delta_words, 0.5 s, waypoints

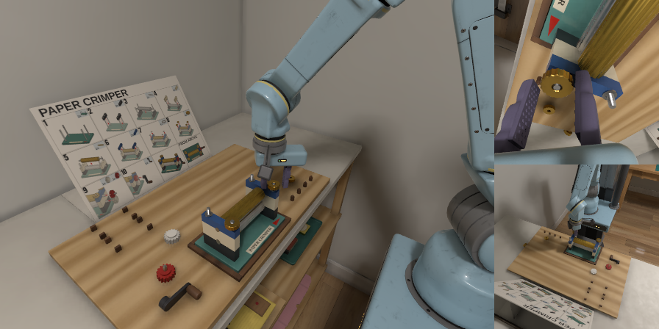R 51 343 485, 0 100 0, -100 0 -8, 37. Camera 1277, 1 52 85, 100 -2 0

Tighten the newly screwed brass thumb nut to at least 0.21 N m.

R right 11 near 15 tipaway 1 ccw 66
